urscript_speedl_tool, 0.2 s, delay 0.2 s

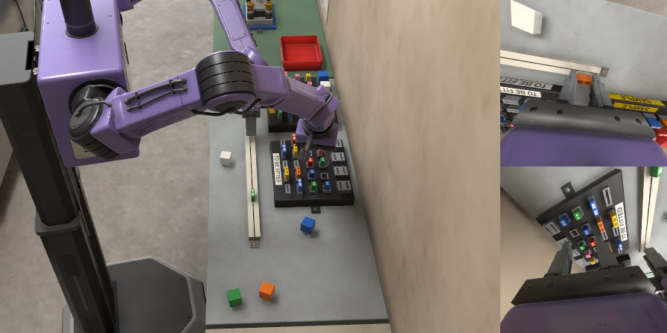R 156 1000 1055, 6 97 24, -97 0 24, 46. L -6 1073 1258, 0 100 0, -3 0 100, 28. Base. Camera 1987, -1 70 72, 100 1 0

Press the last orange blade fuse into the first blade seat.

speedl(in_tool([0.225, -0.031, 0.038, 0.09, -0.05, 0.34]), a=5) # right
rq_move(131) # right
speedl(in_tool([-0.162, -0.106, -0.028, 0.00, 0.00, 0.00]), a=5) # left
rq_move(255) # left
set_base([0.000, 0.000, 0.00])
